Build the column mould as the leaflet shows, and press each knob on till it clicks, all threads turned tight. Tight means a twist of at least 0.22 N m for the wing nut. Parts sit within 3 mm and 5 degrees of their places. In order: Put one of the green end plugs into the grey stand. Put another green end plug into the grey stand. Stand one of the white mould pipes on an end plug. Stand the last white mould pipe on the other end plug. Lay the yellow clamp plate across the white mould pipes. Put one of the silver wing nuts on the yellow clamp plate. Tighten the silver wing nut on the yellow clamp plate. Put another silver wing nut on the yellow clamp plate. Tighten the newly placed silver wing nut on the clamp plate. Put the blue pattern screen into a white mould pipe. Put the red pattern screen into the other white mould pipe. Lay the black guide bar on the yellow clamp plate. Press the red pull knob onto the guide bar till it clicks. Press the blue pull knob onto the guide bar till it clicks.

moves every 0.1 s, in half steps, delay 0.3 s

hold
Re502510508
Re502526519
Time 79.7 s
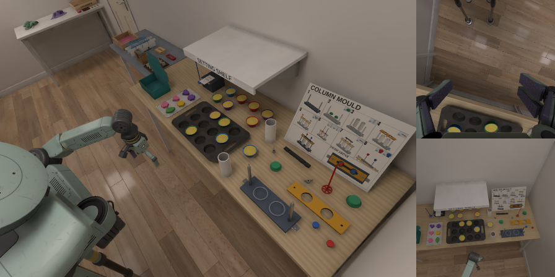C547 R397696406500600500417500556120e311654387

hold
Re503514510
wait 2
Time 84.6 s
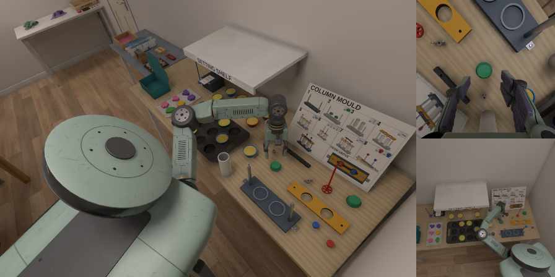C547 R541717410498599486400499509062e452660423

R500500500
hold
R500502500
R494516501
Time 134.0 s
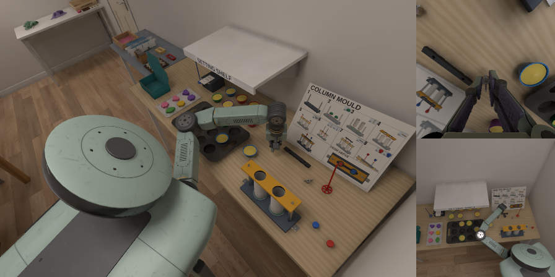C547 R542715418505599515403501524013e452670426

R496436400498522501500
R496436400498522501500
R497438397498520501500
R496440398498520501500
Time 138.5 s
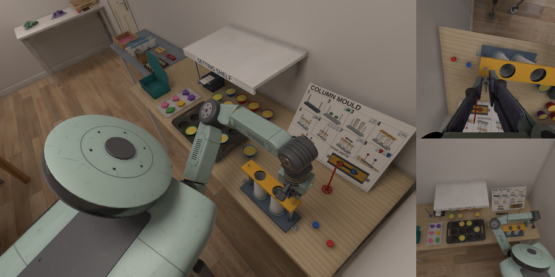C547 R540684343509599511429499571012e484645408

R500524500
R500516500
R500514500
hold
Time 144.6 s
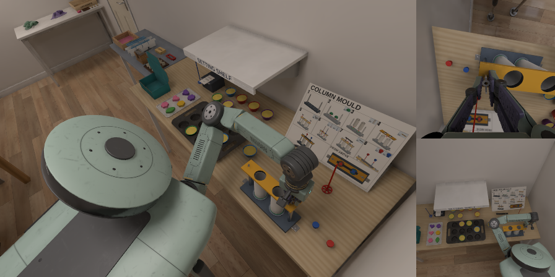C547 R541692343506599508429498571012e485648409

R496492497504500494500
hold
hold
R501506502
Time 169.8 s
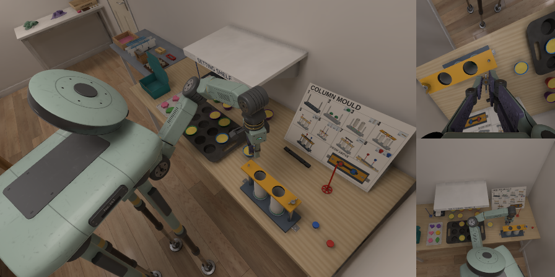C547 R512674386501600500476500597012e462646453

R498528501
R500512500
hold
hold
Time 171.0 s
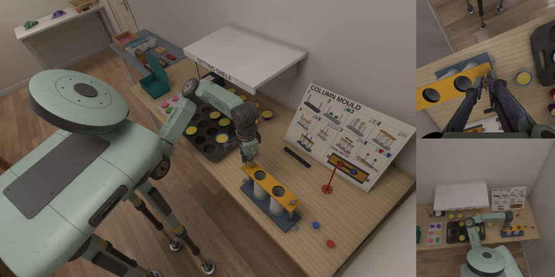C547 R508691386500600500474500597012e461654459

hold
R500504500
hold
hold
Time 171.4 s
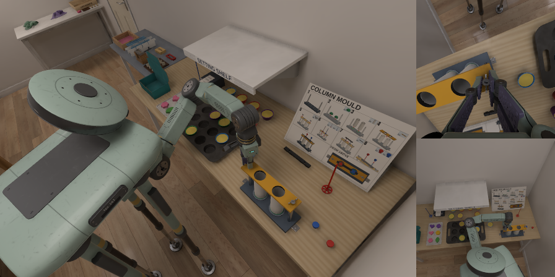C547 R508693386500600500474500597012e460654459

R500502500500500500532
hold
hold
hold
hold
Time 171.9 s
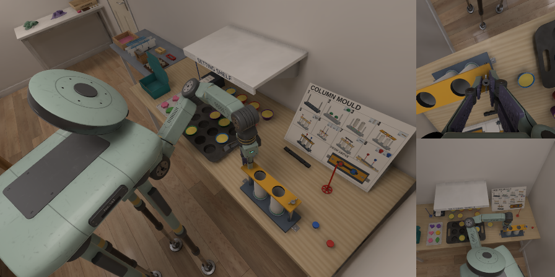C547 R508693386500600500474500597020e460654459

hold
hold
hold
hold
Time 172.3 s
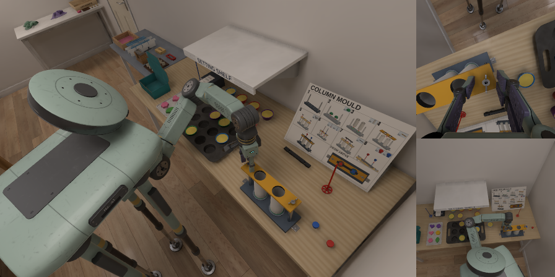C547 R508693386500600500474500597044e460654460

hold
R499496503
R498492510
R488490512500494500500
R469494510500488500500
R458498514500482500500
R461500525500480500500
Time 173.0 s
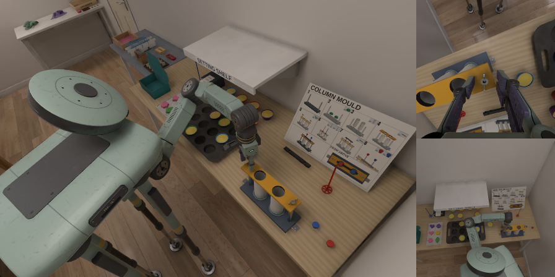C547 R507692387500600500472500596044e459653461

R478502537501480502500
R496502542501480502500
R512500539501480502500
R529500528500480500500
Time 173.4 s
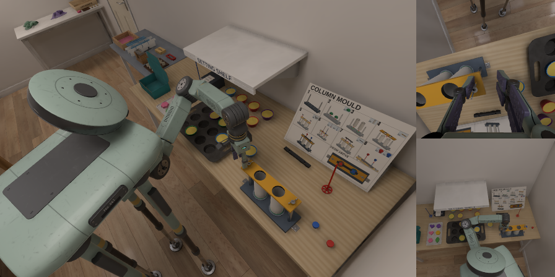C547 R500692392501600500460500592045e452652465

R538500511500480500500
R542500491500480500500
R531500472500480500500
R518500458502480499500
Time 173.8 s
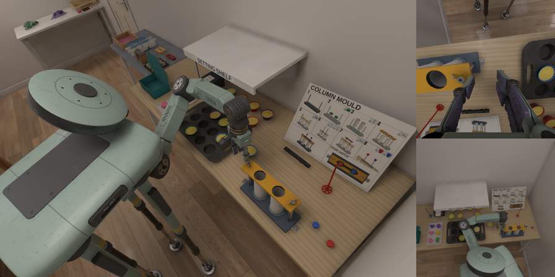C547 R505692397500600500448500585044e450652466

R500500453500480500500e533500476
R482500453500480500500e526508485
R466502465500480500500e509504496
R455500480499480498500e487490504
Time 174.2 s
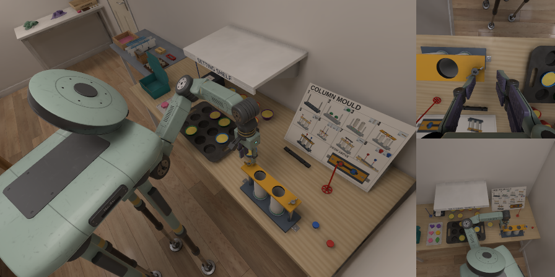C547 R509692390500600500436500577044e456650461

R453500498500480500500e470490516
R458500518498480501500e462492523
R471500532498480501500
R489500541500480500500
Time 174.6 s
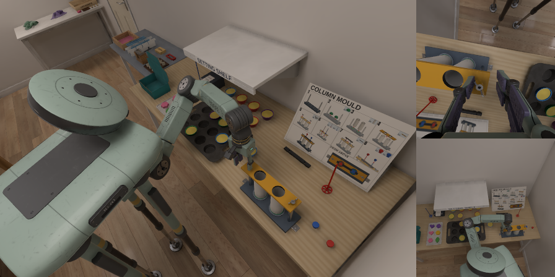C547 R501692386501600500425500567045e455649461

R507500539501480502500
R525500530501480502500
R536500516500480500500e511504495
R541500498500480500500e534516488
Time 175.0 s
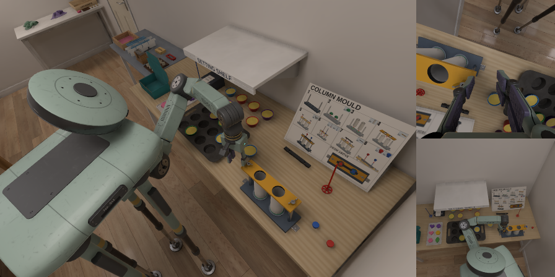C547 R498692392500600500417500555044e447649466

R539502479500480500500e543514479
R528502462500480500500e540498472
R511500453500480500500e533492471
R492498451500480500500e532502478
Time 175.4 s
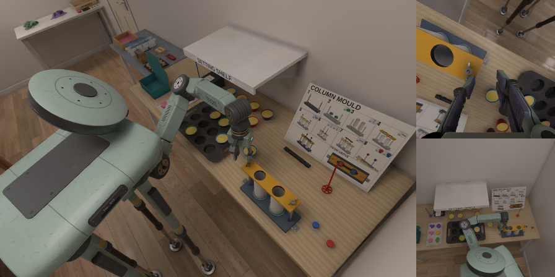C547 R505692393500600500410500543044e452651464

R476500458499480498500e521508488
R462500472499482498500e501498497
R455500490500482500500e482490509
R455500508500480500500
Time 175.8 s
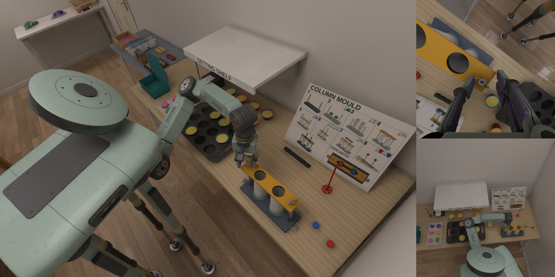C547 R505692384500600500404500529045e459651459

R465500524500480500500
R482500537501480502500
R503500539499480503500
R519502535499480503500
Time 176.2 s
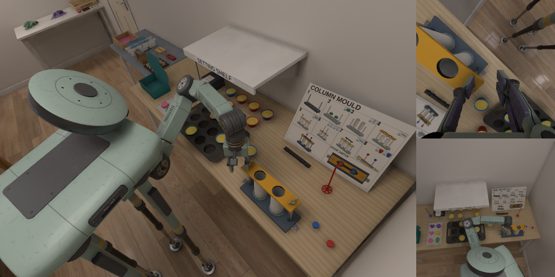C547 R496692384501600500401501515045e453649462

R534500524500480500500e503508501
R542500504500480500500e529518491
R544500486502480499500e541514480
R538500468500480500500e540498472
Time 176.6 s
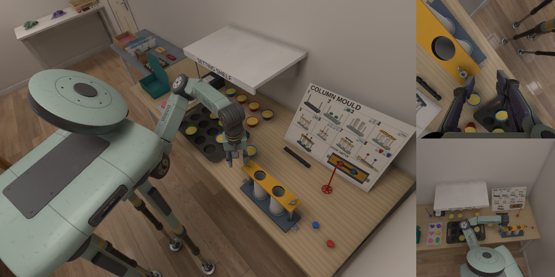C547 R499692391500600500400500501044e450650465

R521500457500480500500
R503500450499480498500e526490472
R485500454501482497500e524504482
R468500466500482500500e516510492
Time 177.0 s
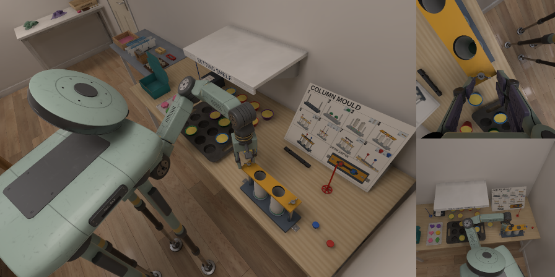C547 R506692386499600500401499486044e458650460

R458500482500480500500
R457500498500480500500
R464500517500480500500
R476500534498480501500
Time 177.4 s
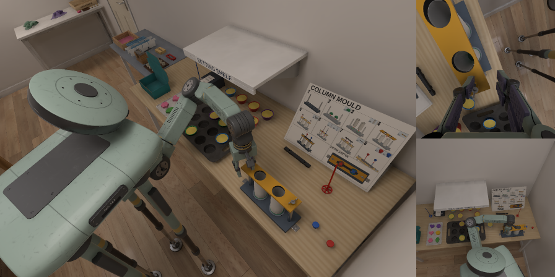C547 R502692379500600500404500473045e461650457

R495500540498480501500
R514500538500480500500
R531502527501480502500
R544502514501480502500e514506493
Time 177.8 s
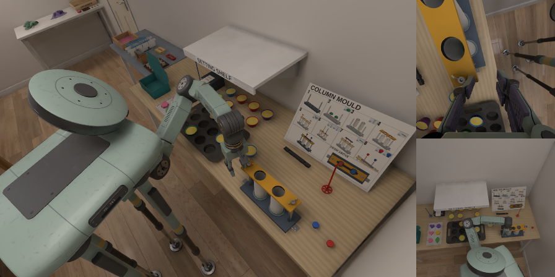C547 R496692384500600499409500459044e454650462

R547500497500480500500e536516483
R544500477500480500500e545514474
R530500461502480499500e538498468
R515500453501480497500
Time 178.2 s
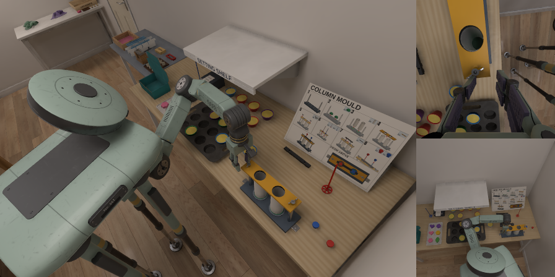C547 R504692387499600500416499447044e456651461

R502500462499486498500
R499500479
R500502509500498500500
R503502543
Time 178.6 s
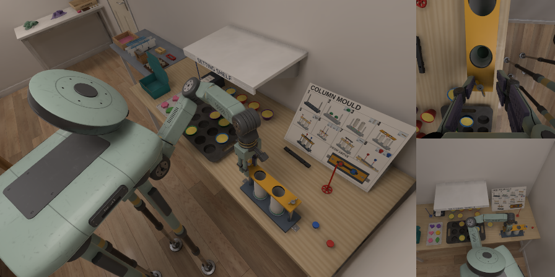C547 R508692379500600500423500436045e462650455

R502502550
R501502530
hold
hold
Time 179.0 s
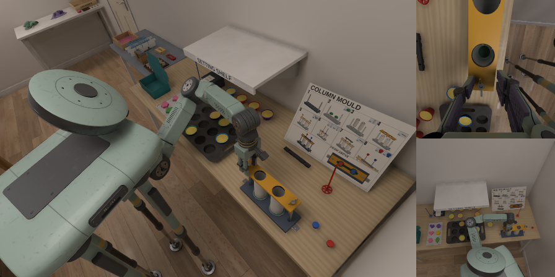C547 R508693385500600500424500435044e459651459

hold
hold
R500500500500500500460
R500500500500500500460
R500500500500500500460
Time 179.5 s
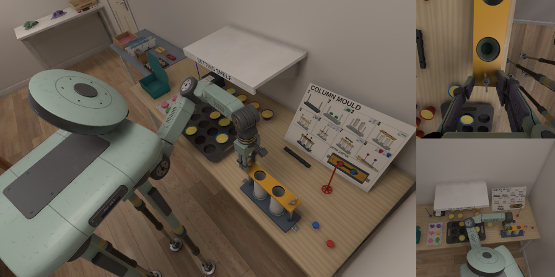C547 R508693386500600500424500435044e459651459

R500500500500500500463
hold
hold
hold
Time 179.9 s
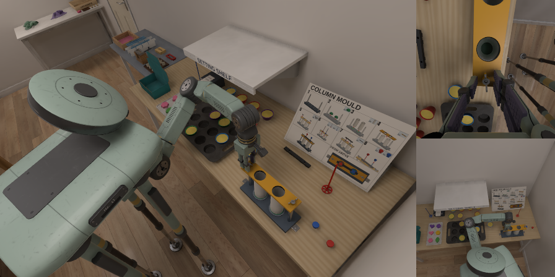C547 R508693386500600500424500435024e459651459

hold
R500500500500508500500
R500500500500544500500
R500500500500582500500
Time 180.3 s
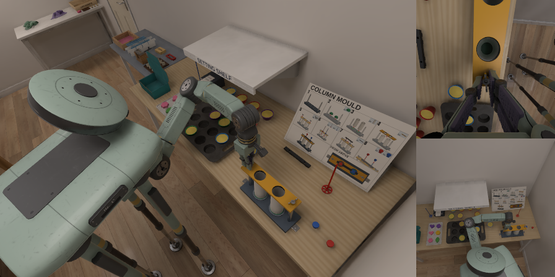C547 R508693386500600500424500435013e459651459

R500500500500604500500
R500500500500608500500e518530500
R500500500500610500500e508518503
R501500502500610500500e498498501
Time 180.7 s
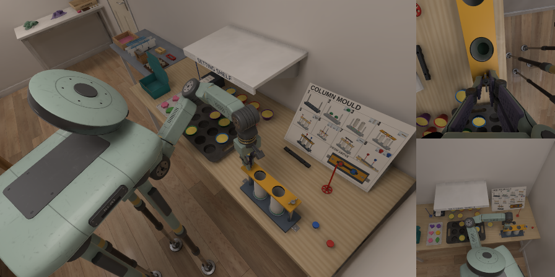C547 R508693386500600500405500469012e463657460

R501500502500610500500e503506501
R501500502500612500500e500500500
R501500502500610500500e502502499
R501500502500610500500e498498501
